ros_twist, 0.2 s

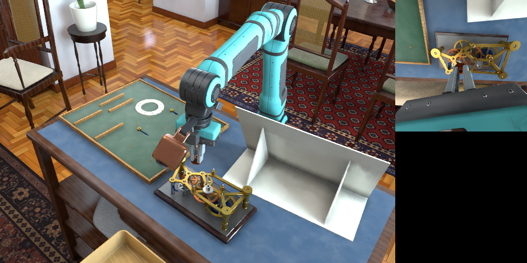R 800 57 165, 0 -1 -100, -18 98 -1, 11. Base. Camera 1415 454 820, -66 -43 -61, -56 83 3

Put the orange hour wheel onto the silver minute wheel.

twist: {linear: {x: 0.011, y: 0.098, z: -0.025}, angular: {x: -0.02, y: 0.02, z: 0.53}}
gripper: {position: 0.000}
cmd_vel: {linear: {x: 0.000, y: 0.000}, angular: {z: 0.00}}
